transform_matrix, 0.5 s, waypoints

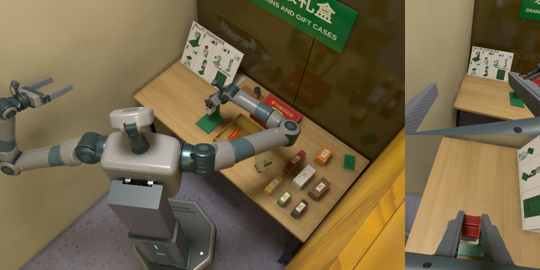R 593 -190 235, 37 50 -79, 80 -60 0, 30. L 335 437 623, 81 -45 -37, -39 -89 24, 128. Base. Camera -546 -375 1848, 49 10 -87, 13 -99 -4
right matrix: 0.471 0.803 0.366 0.593 0.632 -0.596 0.496 -0.190 0.616 -0.002 -0.788 0.235; gripper: 0.030
left matrix: 0.434 -0.386 0.814 0.335 0.051 -0.892 -0.450 0.437 0.899 0.237 -0.368 0.623; gripper: 0.128
base: 0.000 0.000 0.000

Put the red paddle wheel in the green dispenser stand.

right matrix: 0.471 0.803 0.366 0.593 0.631 -0.597 0.496 -0.190 0.616 -0.003 -0.788 0.222; gripper: 0.026
left matrix: 0.433 -0.386 0.814 0.334 0.051 -0.892 -0.450 0.437 0.900 0.236 -0.367 0.623
